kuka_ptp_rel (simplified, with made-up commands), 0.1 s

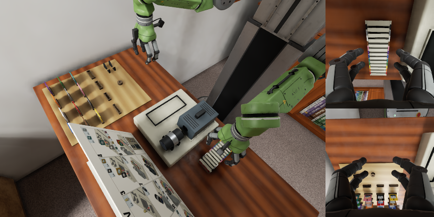R joints 17 -26 55 73 46 -127 -62, 409 -298 150, 0 1 -100, -1 100 1, 60, tips 19 -38 147, 18 38 147, -18 38 146, -18 -38 146. L joints 0 -21 40 69 34 -107 124, 413 195 53, 0 0 -100, 0 -100 0, 74, tips 18 45 147, 18 -45 147, -18 -45 147, -18 45 147. Torso joints 811. Base. Camera 745 186 623, -39 -39 -83, -78 62 8

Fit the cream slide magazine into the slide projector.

R: GRIP(59.4)
L: PTP_REL {A1 0.23, A2 0.46, A3 -0.93, A4 -0.48, A5 -0.66, A6 1.58, A7 -0.83}
L: GRIP(74.0)
